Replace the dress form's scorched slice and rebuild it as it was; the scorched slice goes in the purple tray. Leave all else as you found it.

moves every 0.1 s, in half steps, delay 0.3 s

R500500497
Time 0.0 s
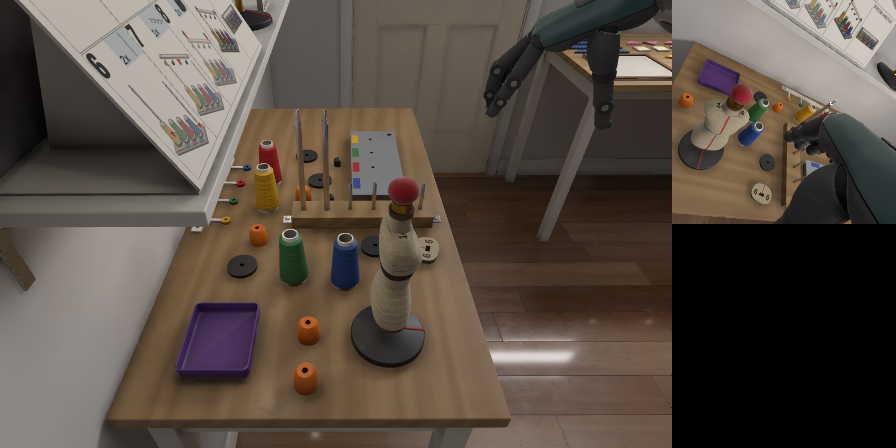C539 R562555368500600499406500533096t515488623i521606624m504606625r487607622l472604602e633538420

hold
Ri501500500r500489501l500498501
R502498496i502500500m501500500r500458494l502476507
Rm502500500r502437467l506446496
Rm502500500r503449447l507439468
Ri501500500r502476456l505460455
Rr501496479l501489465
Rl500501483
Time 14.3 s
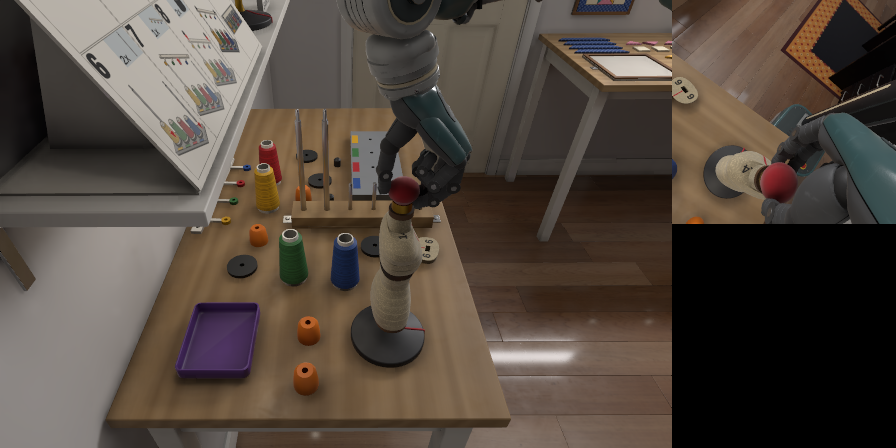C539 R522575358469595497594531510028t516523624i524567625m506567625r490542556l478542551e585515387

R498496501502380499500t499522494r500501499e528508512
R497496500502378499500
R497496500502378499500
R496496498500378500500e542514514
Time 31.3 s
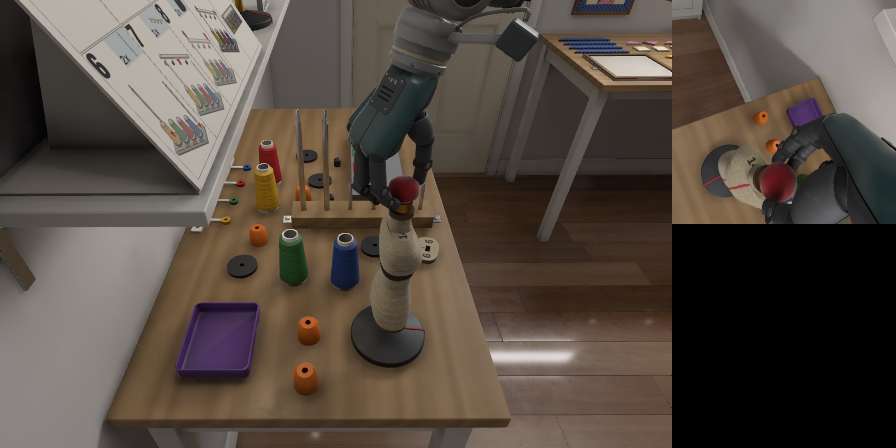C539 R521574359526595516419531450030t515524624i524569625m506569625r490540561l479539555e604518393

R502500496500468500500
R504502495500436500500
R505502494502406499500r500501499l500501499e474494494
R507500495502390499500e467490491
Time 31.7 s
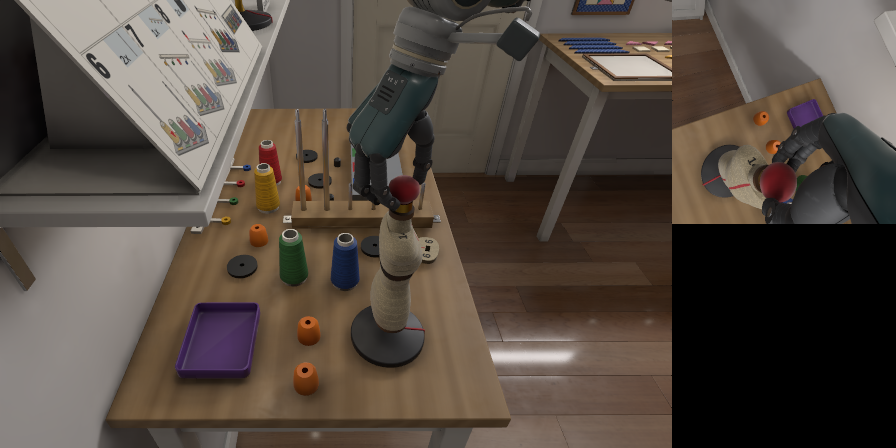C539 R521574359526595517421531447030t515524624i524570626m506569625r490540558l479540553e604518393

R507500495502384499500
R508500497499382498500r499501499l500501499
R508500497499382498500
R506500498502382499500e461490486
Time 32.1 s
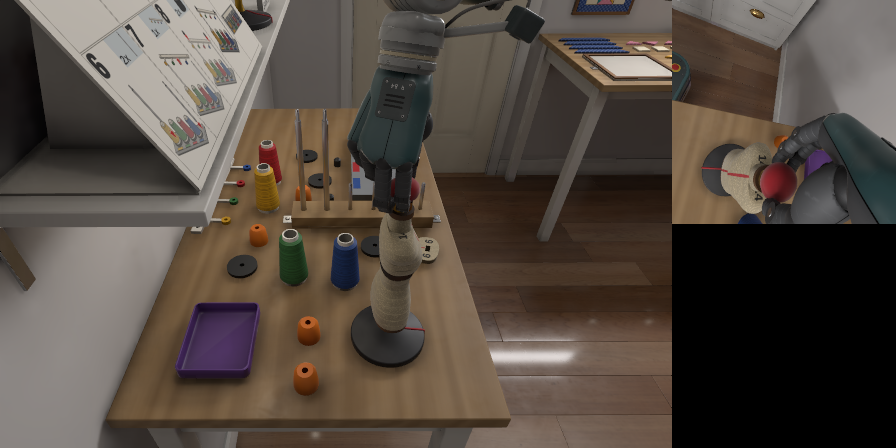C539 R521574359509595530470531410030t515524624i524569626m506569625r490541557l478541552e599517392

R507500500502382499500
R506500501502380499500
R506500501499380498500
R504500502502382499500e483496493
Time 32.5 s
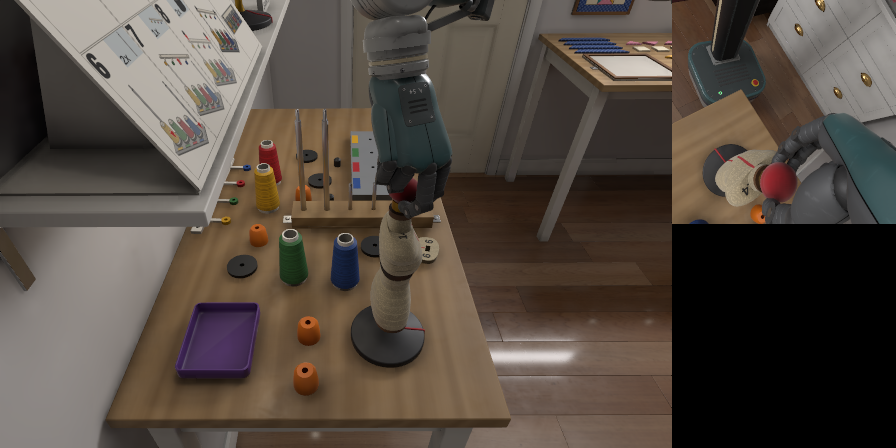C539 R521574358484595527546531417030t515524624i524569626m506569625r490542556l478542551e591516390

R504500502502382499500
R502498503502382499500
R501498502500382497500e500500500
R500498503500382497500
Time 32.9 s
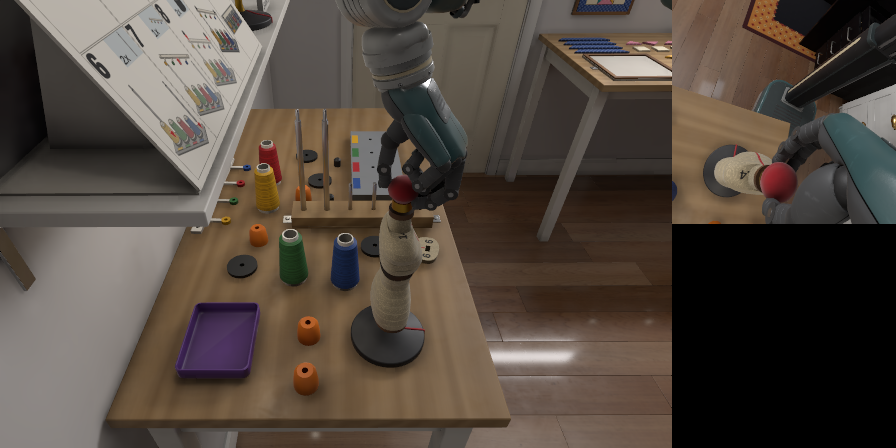C539 R522574358469595507592532479030t515524624i524569626m506569625r490542556l478542551e586515388

R498498501502382499500e516498506
R498498501500382500500
R497498500500382500500
R497498500502382499500
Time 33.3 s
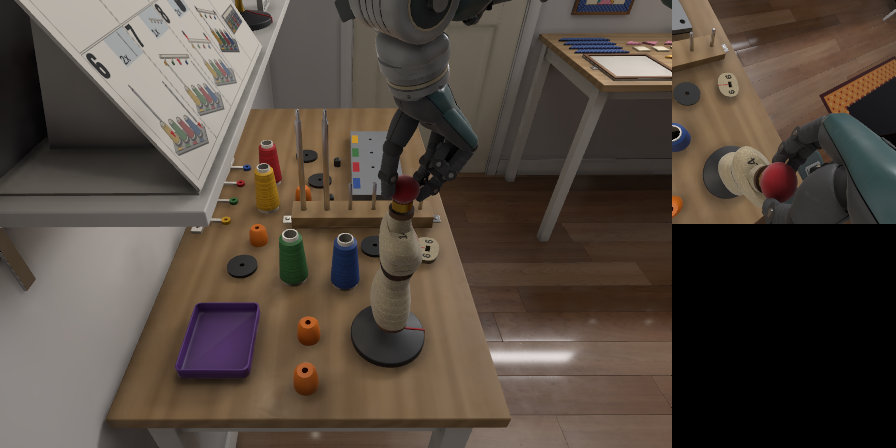C539 R522574359475595482578531554030t515524624i524569626m506569625r490542556l478542551e586515388

R496498498502382499500e540512516
R497498495502382499500
R497498495500382500500
R497498495500380500500
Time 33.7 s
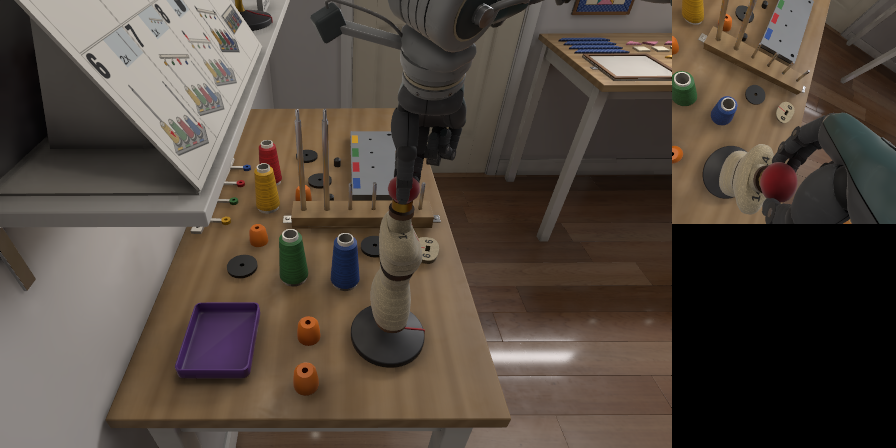C539 R522574359495595469513531594030t515524624i524569626m506569625r490542556l478542551e592517390

R498498494500382500500e540518511
R499500491503382500500
R499500491501382502500
R500500493501384502500t503515497m500493497r500501499
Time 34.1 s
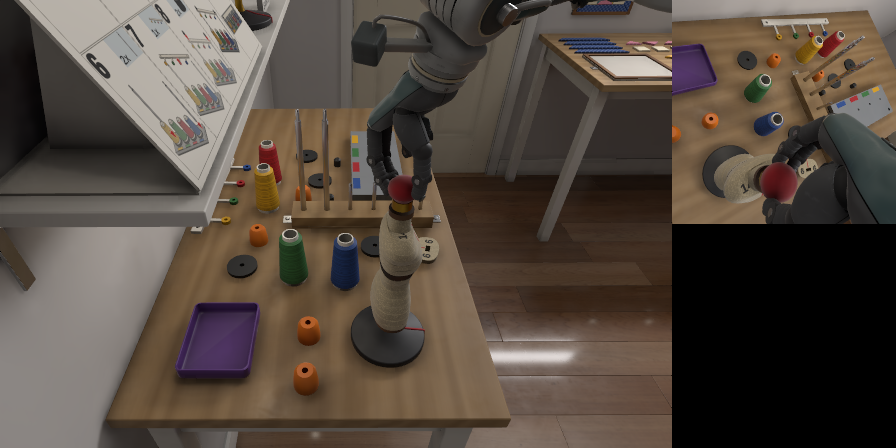C539 R522574359520595476439532573030t515524624i524569626m506569625r490542556l478542551e600521393

R501500494500396500500
R501500494500416500500e503504500
R501500494500450500500
R502498496501480502500
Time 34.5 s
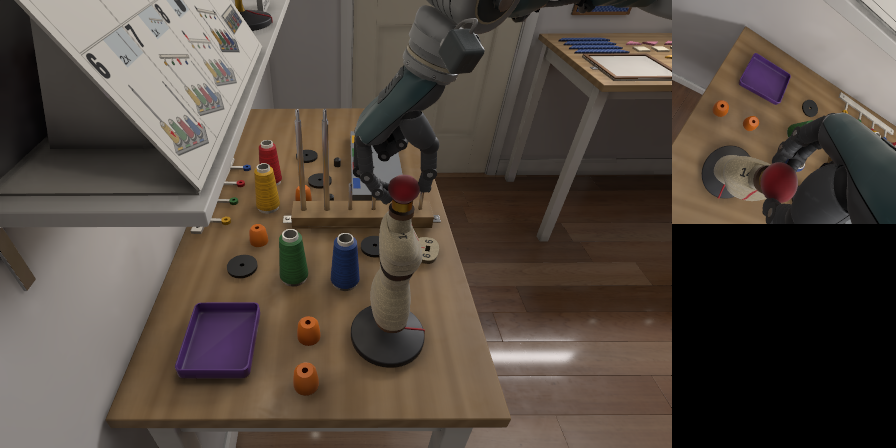C539 R522574359531595498405531506030t515524624i524569626m506569625r490542556l478542551e604523394

hold
hold
Rt501512498i499493499m500495499
Rt500504500i500498500m500498500
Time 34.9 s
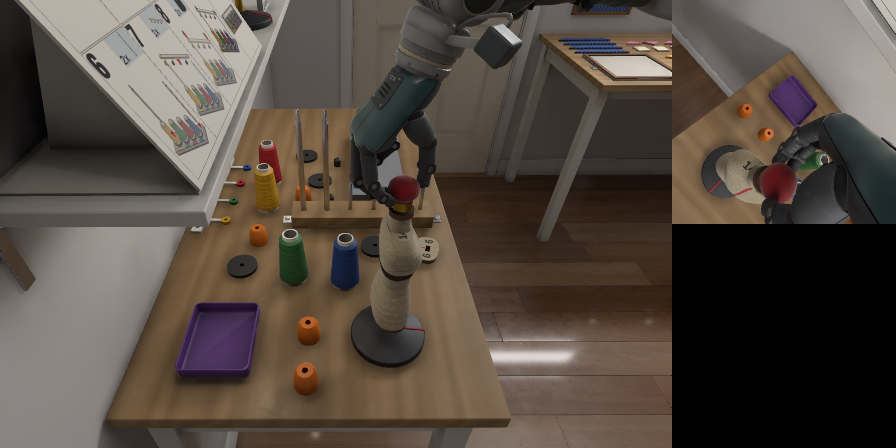C539 R521574359530595507408531477030t516523624i524569626m506568625r490543556l478542551e604524394

Rt500499500i500501500m500501500
Rt500499500
Rt500498499i500502499m500502499
Rt500498500i500502500m500502500
Rt500495500i500507500m500506500r500499501l500499501
Rt500496500i500506500r500499502
Rt500498500i500504500r500500505l501498505
Rr500499504l501499504
Rr500499507l501499506
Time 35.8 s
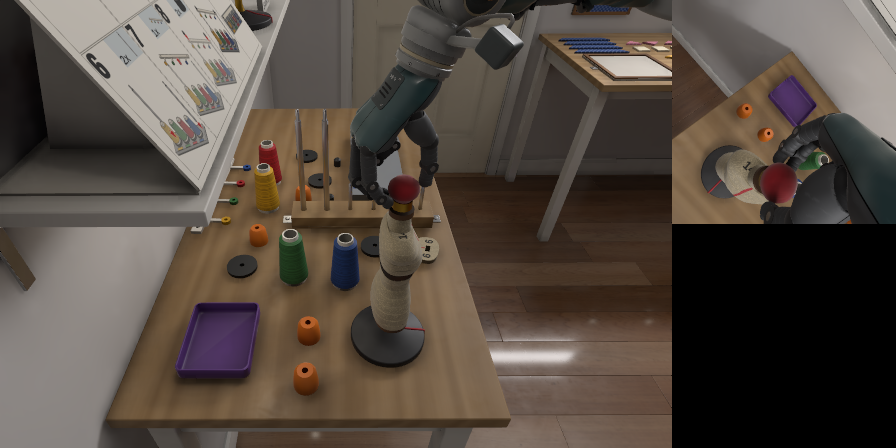C539 R521574359530595507408531477038t515519624i524573626m506572625r490543556l478542551e605524394

hold
R503500498500504500500r500499504l500499504
R503500498500532500500r500500502
R503498500500566500500
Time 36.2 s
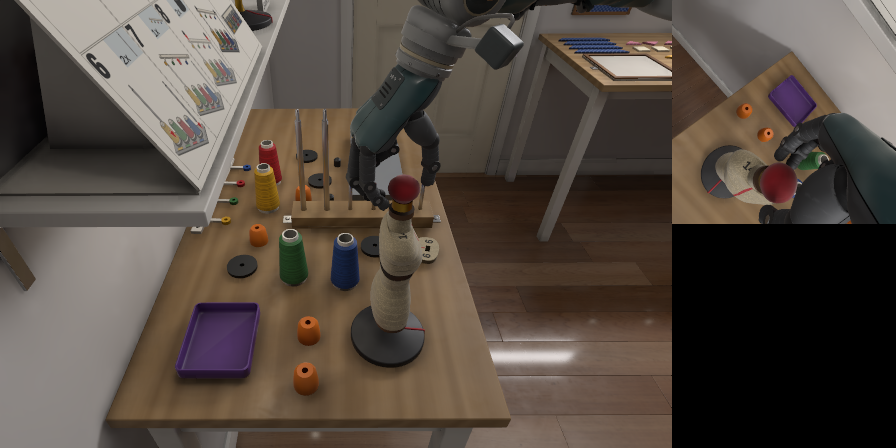C539 R521574359530595507408531477044t515517624i524577626m506576625r490541561l478540556e605524394

R503496500500594500500r500500501
R504498502500608500500e493488497
R504498502501616502500
R506498501501618502500
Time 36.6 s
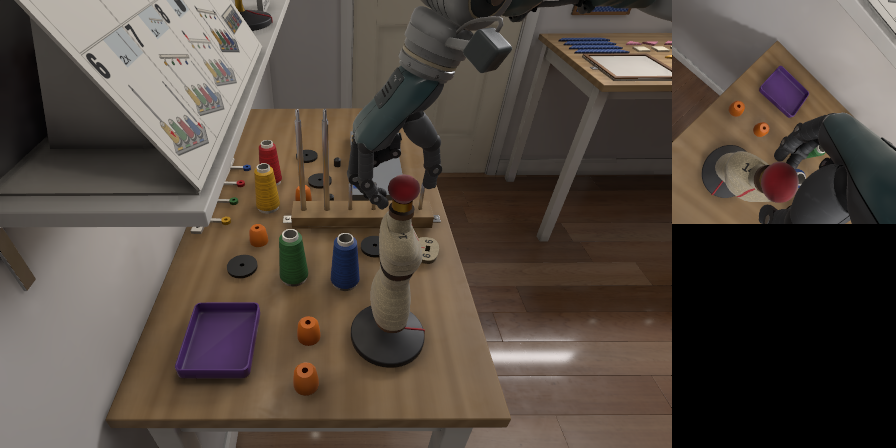C539 R522574359531595503405531491044t515517624i524577626m506576625r490540565l478539559e605524394

R506498498500618500500e467480491
R506498498500618500500
R506498498500618500500
R507500495500618500500e461482486
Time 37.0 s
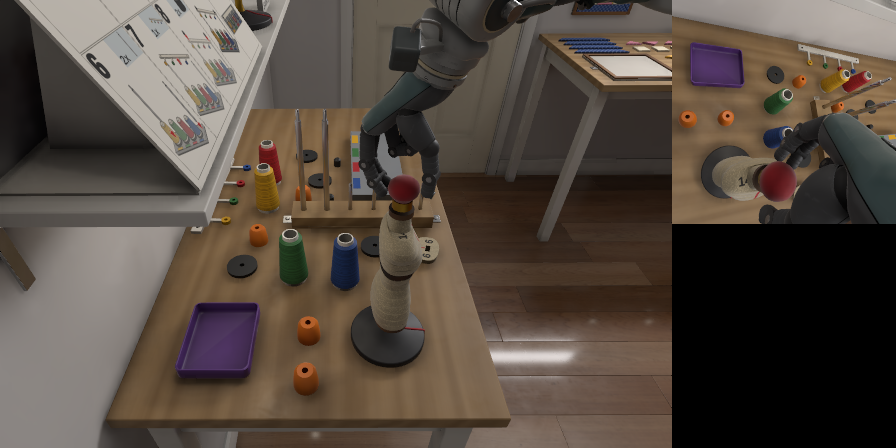C539 R522574359522595479432531566044t515517624i524577626m506576625r490540566l478539560e602521393

R507498495500618500500e462480485
R507498495501618502500e465486485
R505498494501620502500e469490488
R504500495500620500500
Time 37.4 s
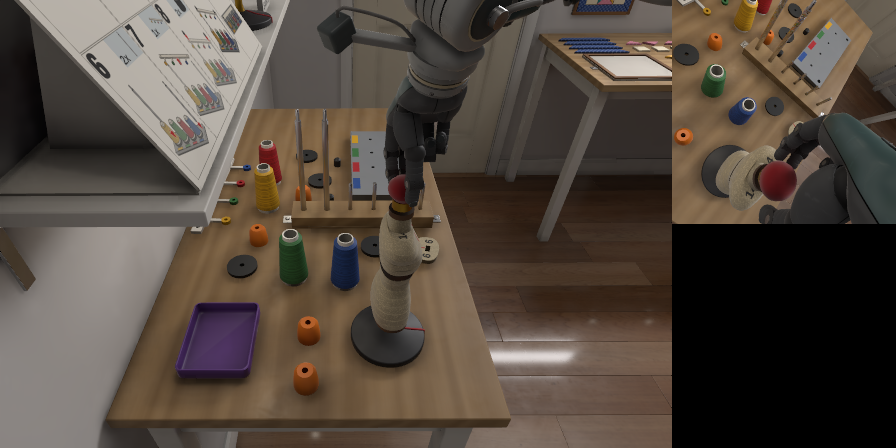C539 R522574359499595469502531595044t515517624i524577626m506576625r490540566l478539560e594517391

R503498493500618500500
R503500493500618500500
R503498493500618503500e496498498
R503500493500618503500
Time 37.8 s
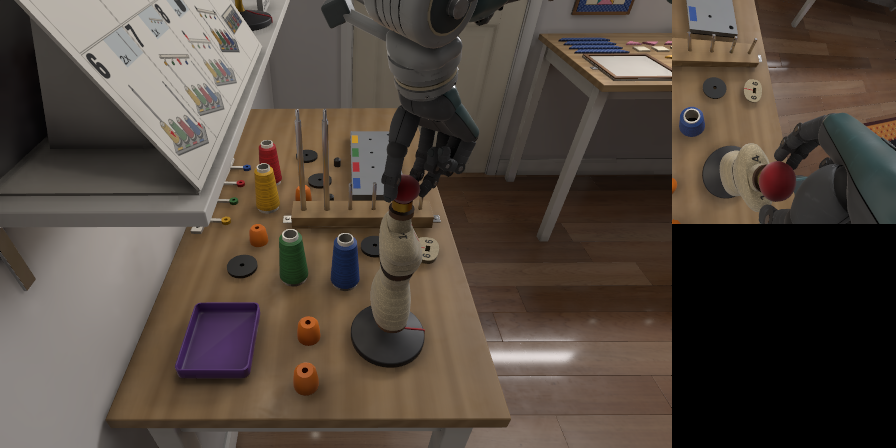C539 R522574358476595480572531562044t515517624i524577626m506576625r490540566l478539560e587515388

R500498493501618502500
R498500494500618500500
R498500494498618501500e521506509
R498498494498618501500
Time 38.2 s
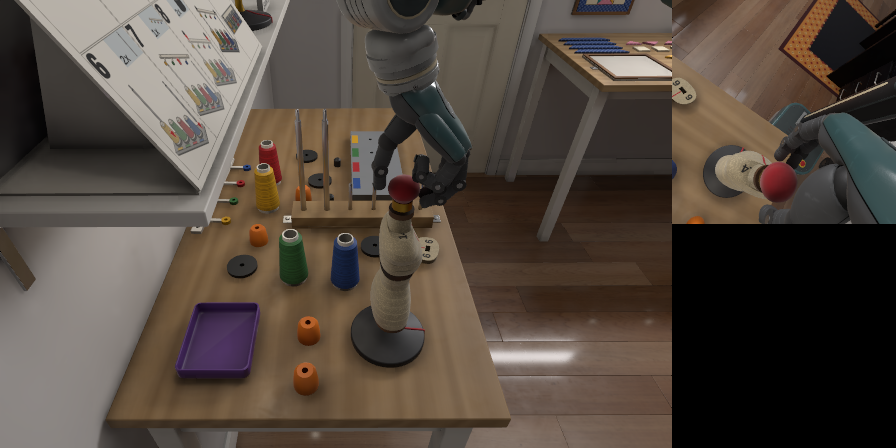C539 R522574358469595504594531489044t515517624i524577626m506576625r490540566l478539560e586515387

R498498497500618503500
R498498497501618502500
R496498498500618500500e541504513
R496498498498616501500
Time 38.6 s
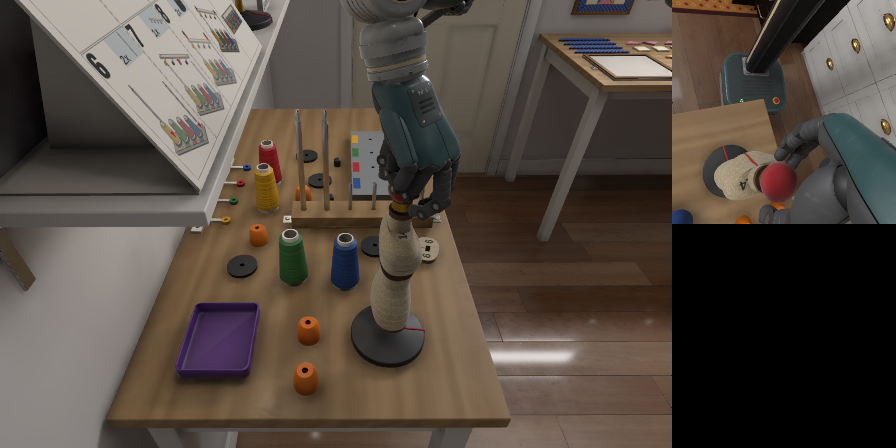C539 R521574358482595525555531423044t515517624i524577626m506576625r490540566l478539560e589516389

R497498500500616503500
R498500501501614502500
R498498501498604501500e531500505
R500498500498586501500
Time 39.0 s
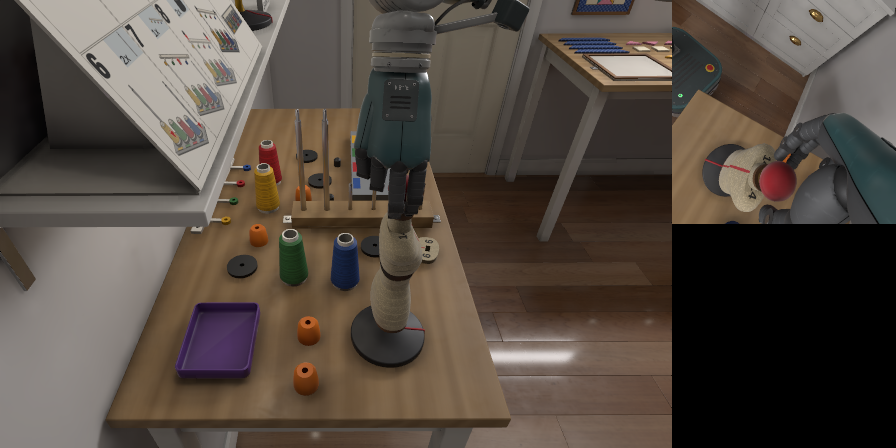C539 R521574359506595530481531407044t515517624i524577626m506576625r490540566l478539560e596517391

R500496497500550500500
R502498496500520500500
hold
hold
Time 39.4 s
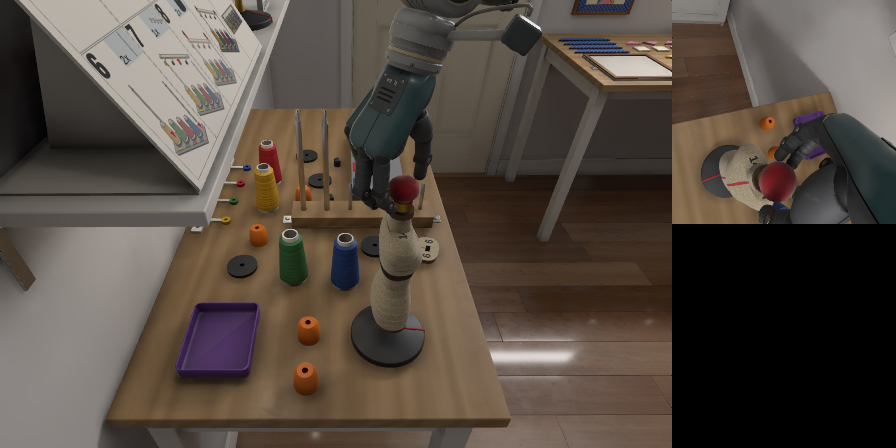C539 R521574359525595518424531443044t515517624i524577626m506576625r490540566l478539560e603518393

Rt500503500i500496499m500498500
Rt500505500i500494499m500496500
Ri500495500m500496500
Rt500504500i500496500m500496500
Rt500503500i500496500m500496500
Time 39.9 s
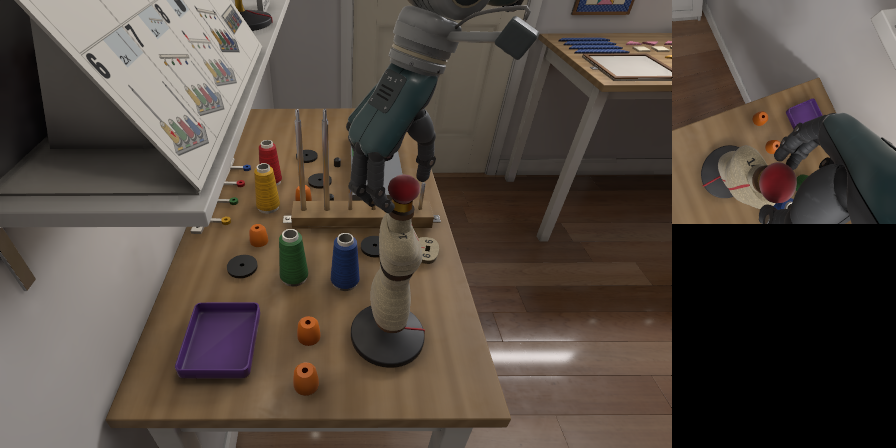C539 R521574359526595516419531450043t515518624i524576625m506576625r490540566l478539560e604518393

Rt500499500i500495500m500496500
Ri500501500m500496500
R503500498501494502500t500504500i500499500m500499500
R505500497500466500500t500511498i499496499m500497499r500500497l501501498
R505502497502434499500t501515497i499494499m500495498
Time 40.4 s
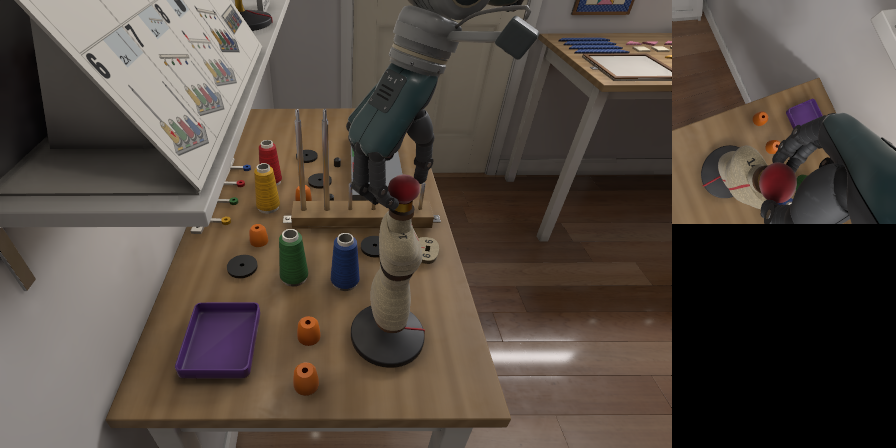C539 R521574359526595516419531450033t515521624i524570625m506570625r490540566l478539560e604518393

R504502495502408499500t500512497i499493498r500500497l501501497
R504500492502392499500t500512497i499492498m500492497r500500497
R505500494500384500500t500514497i499491498r500500497l500500498e461494490
R507500495500382500500r500500497l500500498e460492489
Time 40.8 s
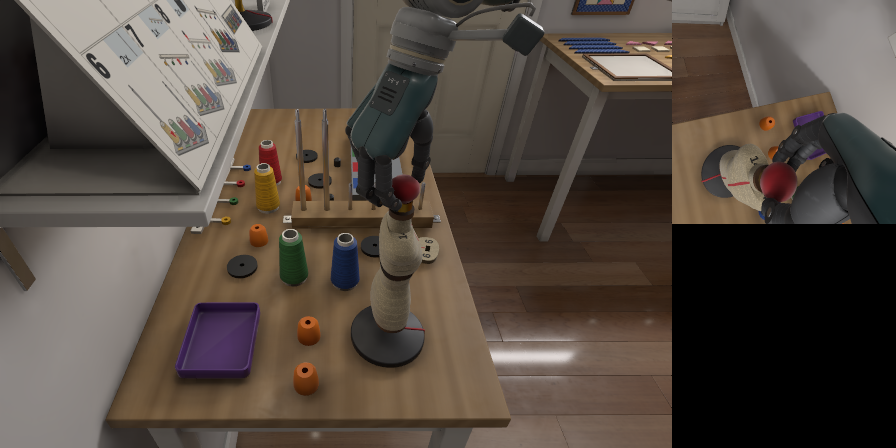C539 R521574359522595522432531433031t516524624i524570625m506570625r490540564l479540558e602518393

R508500497500382500500t500515497m500493498r500500497l500500498e462492488
R508500497500380497500l500501498e462496488
R509500499500380497500i499493499r500501497l500501498e464494487
R507500500500382497500e470496489
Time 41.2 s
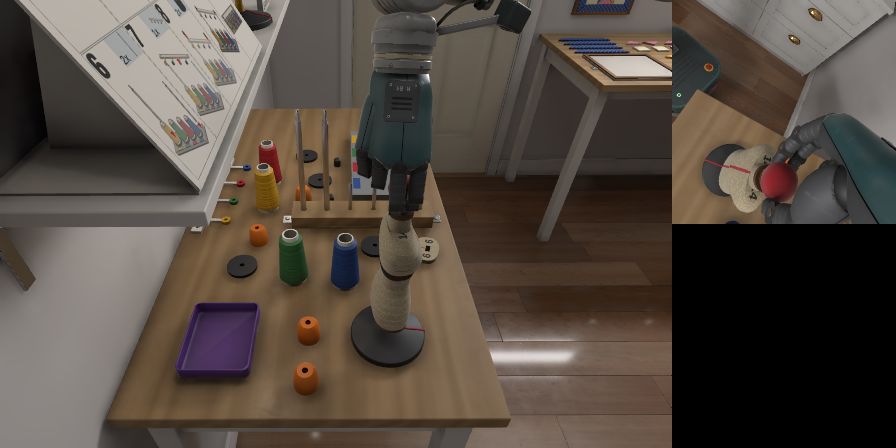C539 R521574359500595531499531405030t516524624i524569625m506568625r490540561l479540555e595517391

R507498500500382500500l500501498
R506500501500382500500
R504500502502382499500r500501499l500501498e488494494
R504498502500382497500
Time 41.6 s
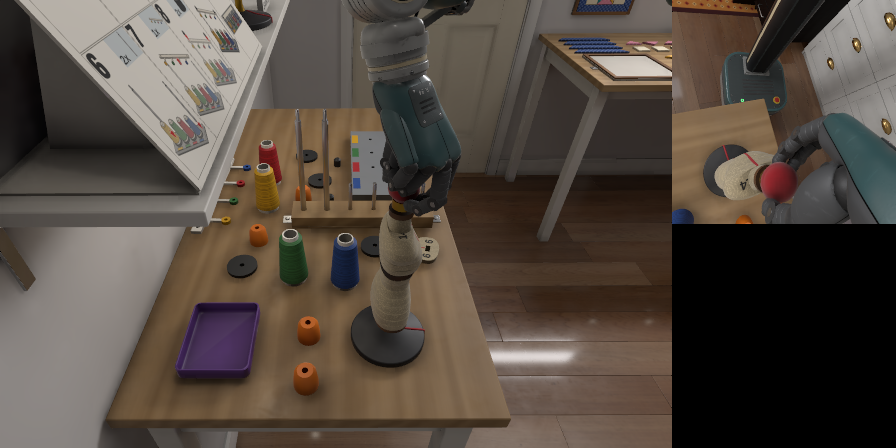C539 R522574358477595521570531436030t515524624i524569625m506568625r490541558l478541553e588515388

R504498502500382497500
R501498502502382499500r499501499
R501498502502382499500e516498506
R498498501502382499500
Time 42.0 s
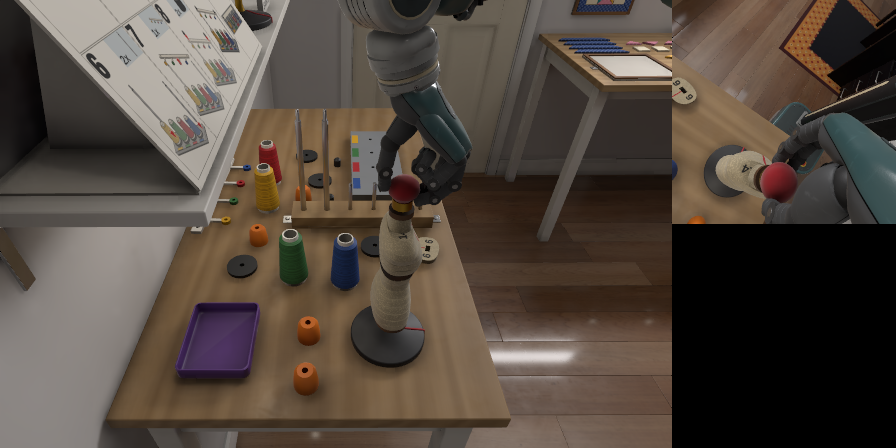C539 R522574358469595497595532508030t515523624i524569625m506568625r490542556l478542551e586515387

R498498501502382499500
R497498500500382500500
R497498500500382500500
R496500498500380500500e542514514
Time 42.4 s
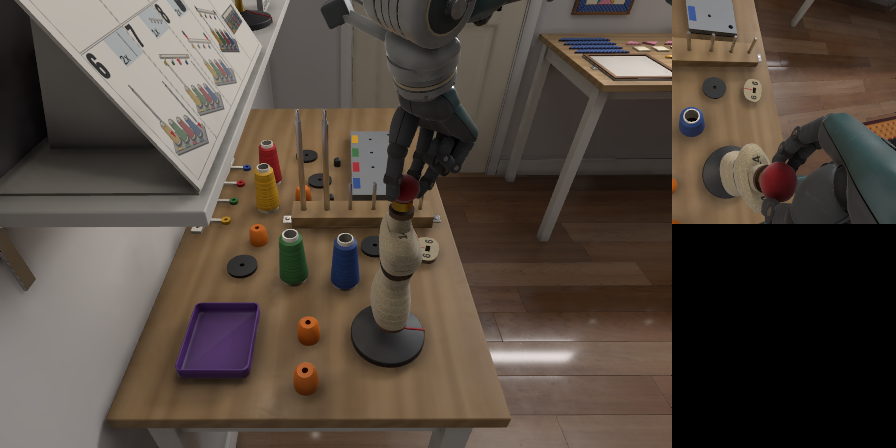C539 R522574359481595475558531575030t516524624i524569626m506568625r490543556l478542551e588515389

R495500496501380502500
R497498495501382502500
R497500495501382502500
R495500493501382502500
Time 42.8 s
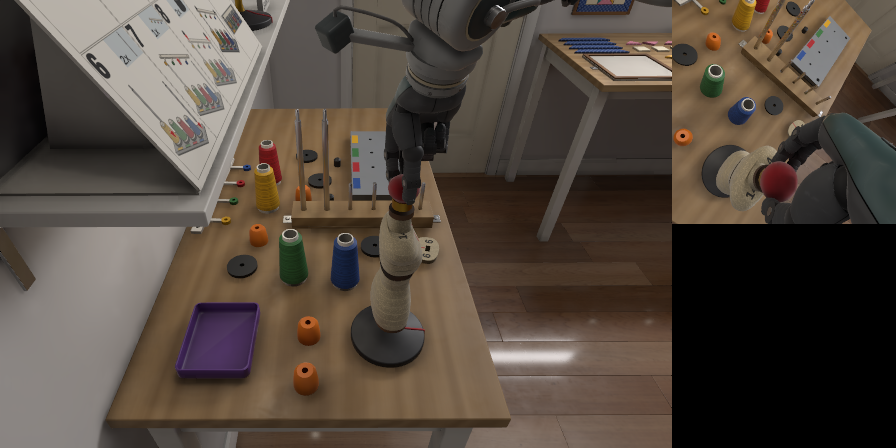C539 R522574359506595469484532594030t516524624i524569626m506568625r490543556l478542551e596518391

R497500492500382500500e530514508
R498500494500384500500e521510505
R500500493500396503500
R501500494500416503500
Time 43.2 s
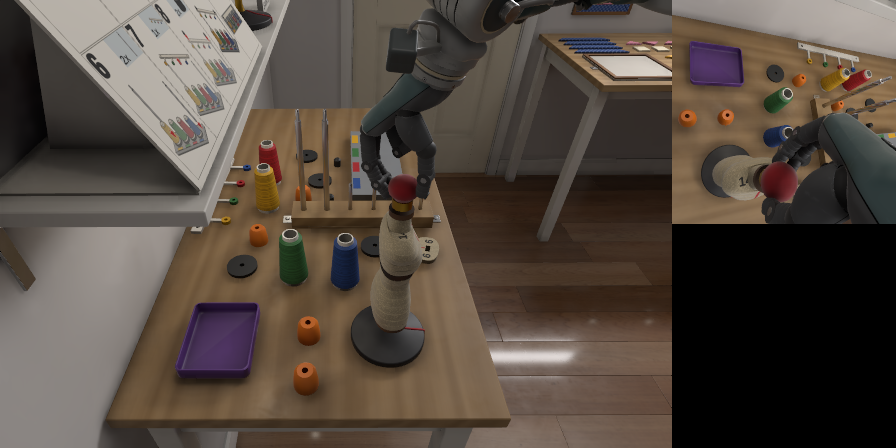C539 R522574359527595483420531551030t515524624i524569626m506569625r490543556l478542551e603522394

R501500494501450502500
R500500497500480500500
hold
hold
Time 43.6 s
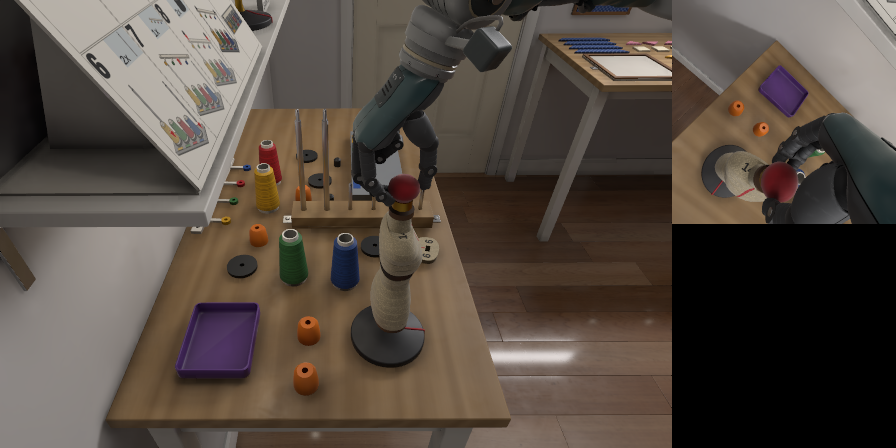C539 R522574359531595505406531486030t515524624i524569626m506569625r490543556l478542551e605524394

Rt500511498i500494499m500495499
Rt500504499i500498499m500498499
Rt500499500i500501500m500501500
Rt500499500i499502500
Rt500499500i500502500m500502500
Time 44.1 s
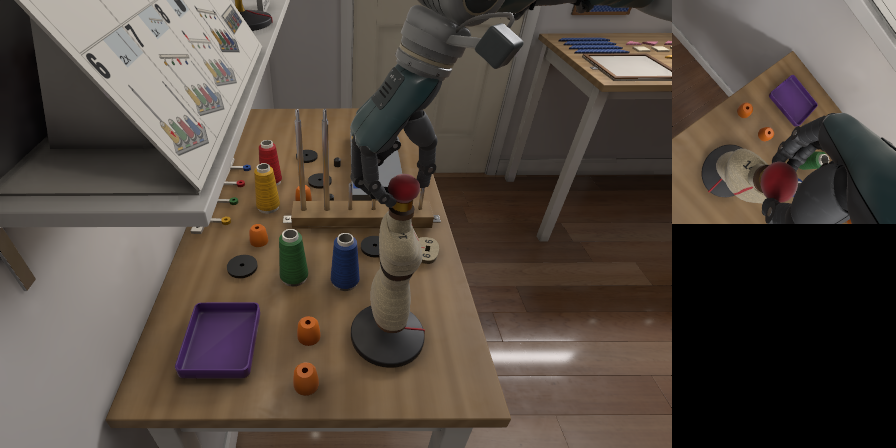C539 R522574359530595507408531477030t515524624i524569626m506569625r490543556l478542551e604524394

R502498496t500498500i500503500m500503500
Rt500495500i500506500m500506500r500499501l500499501
Rt500495500m500506500r501497503l501497503
Rt500497500r500498506l501498505
Rl501499503
Rr500500503l500501504
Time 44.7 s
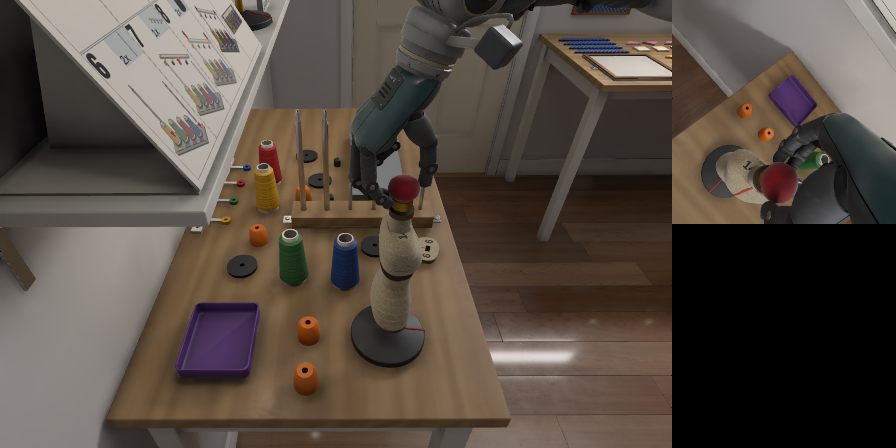C539 R521574359530595507408531477036t515520624i524572625m506571625r490543556l478542551e604524394

Rr500500502l500499504
R503498498501506502500r500500502
R502498499500532503500r500500502l501499503
R503498500501564504500r500500502
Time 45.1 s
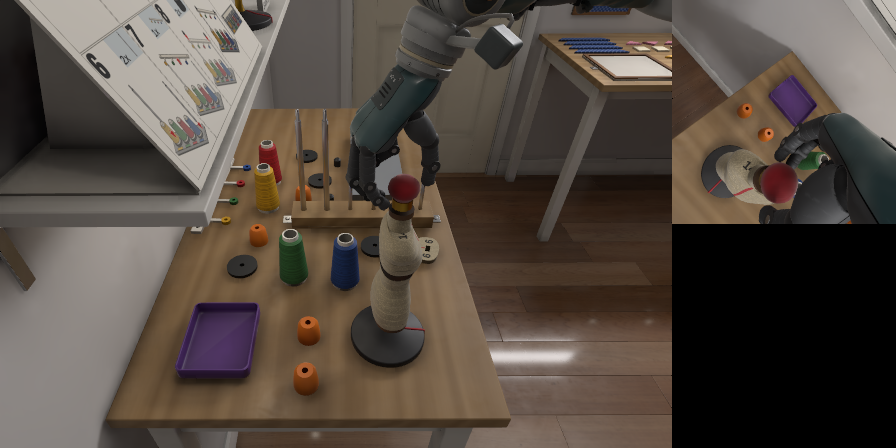C539 R521574359530595507408531477045t515517624i524577626m506577625r490540562l478540555e604524394

R506498501499594506500r500500502e507494500
R506498501500610507500r500500502
R504498499503618508500
R503500498505620507500
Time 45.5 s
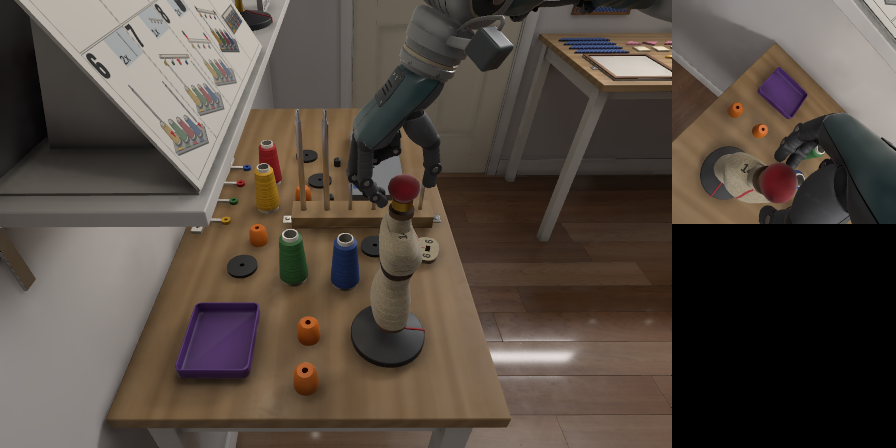C539 R522574359530595501405530498045t515517624i524577626m506577625r490540564l479539559e605524394

R505498497505620504500e455472488
R505498497505618504500
R505498497507618503500
R507500495507620500500e434476476
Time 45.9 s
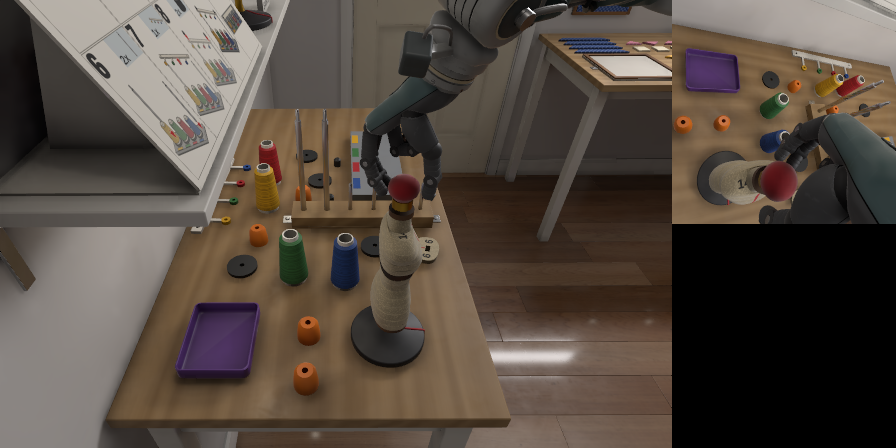C539 R522574359518597482431525568045t515517624i524577626m506577625r490540566l479539560e602522394

R504498495506620498500e434476473
R504498495506620498500
R504500495506620498500e449480473
R504500495505620497500e456478472
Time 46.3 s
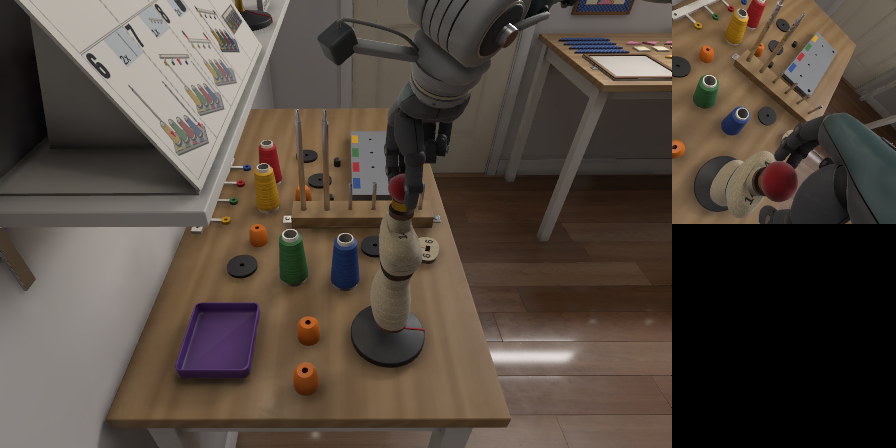C539 R522574359499598479504521598045t515517624i524577626m506577625r490540566l479539560e590516389

R501496494504620495500
R499498496504618495500e476500487
R500500497501618494500
R500500497501618494500
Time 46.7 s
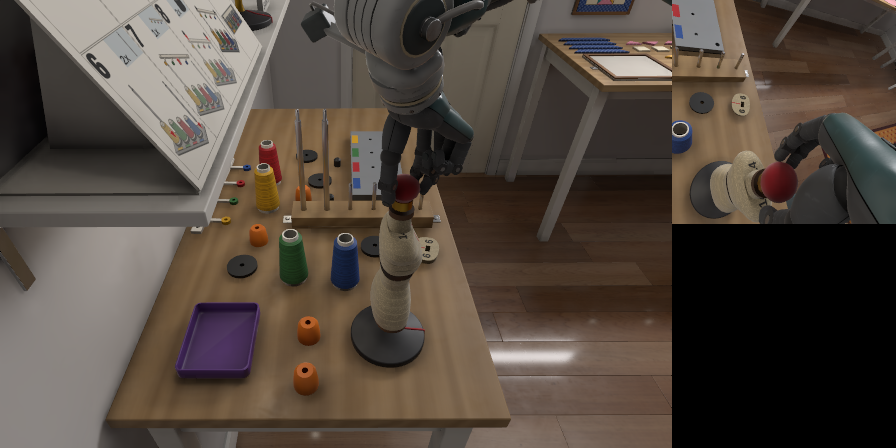C539 R522574358487599490576516563045t515517624i524577626m506577625r490540566l479539560e580512384

R502500499498620494500
R500498500497620495500
R500500500495620496500
R502500499495618496500
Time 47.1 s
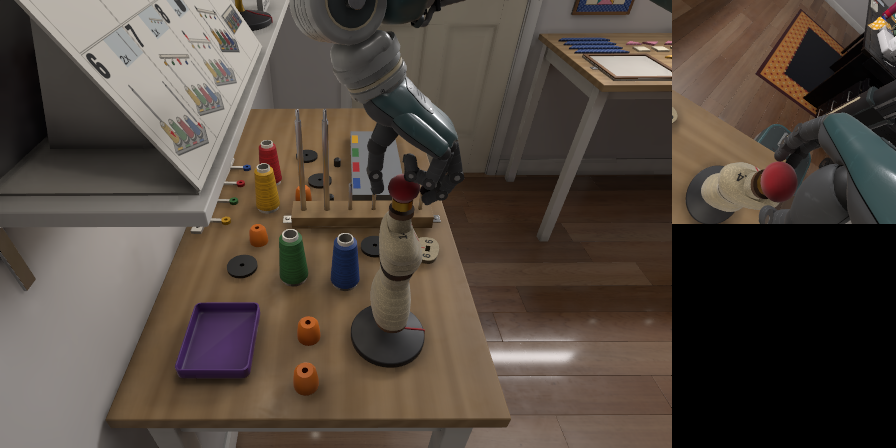C539 R521574358488599500599512496045t515517624i524577626m506577625r490540566l479539560e577513383

R502500499494618499500e574514531
R502498499494616499500
R503498498494604502500
R504500499494584502500
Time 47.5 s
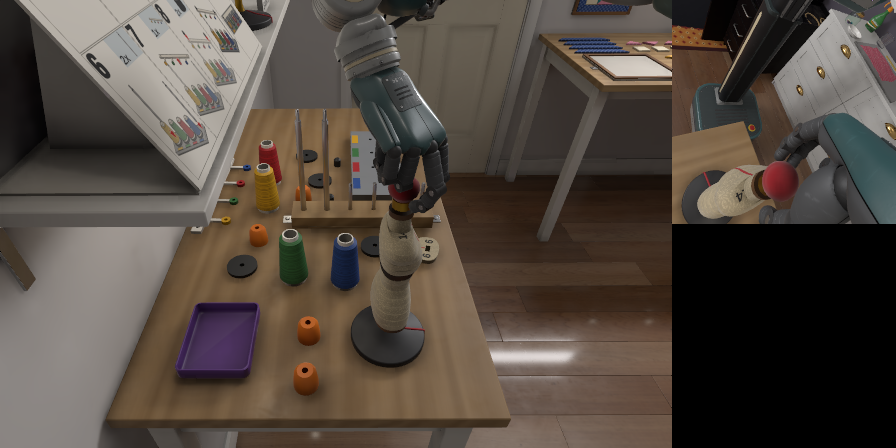C539 R521574359497600505555506417045t515517624i524577626m506577625r490540566l479539560e585517388

R503498498497550502500
hold
hold
R500500497500500500500
